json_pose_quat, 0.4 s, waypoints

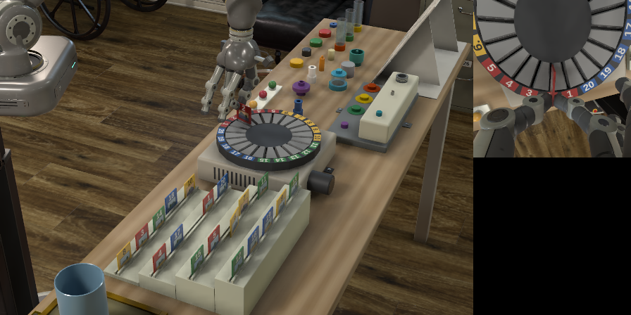R 560 216 160, -3 -6 -100, -63 -77 6, 0, tips 0 -11 176, 30 95 176, 0 10 178, -30 95 176. Base. Camera 678 -1537 1104, -6 84 -54, 100 7 0
{"arm": {"position": [0.560, 0.216, 0.160], "rotation": [0.032, 0.941, -0.336, -0.003], "gripper": 0.000, "thumb": [0.000, -0.011, 0.176], "index": [0.030, 0.095, 0.176], "middle": [0.000, 0.010, 0.178], "ring": [-0.030, 0.095, 0.176]}, "base": [0.000, 0.000, 0.000]}

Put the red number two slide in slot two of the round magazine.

{"arm": {"position": [0.561, 0.217, 0.152], "rotation": [0.030, 0.941, -0.337, -0.001], "thumb": [0.000, 0.000, 0.171], "index": [0.030, 0.096, 0.176], "middle": [0.000, -0.007, 0.170], "ring": [-0.030, 0.096, 0.176]}}
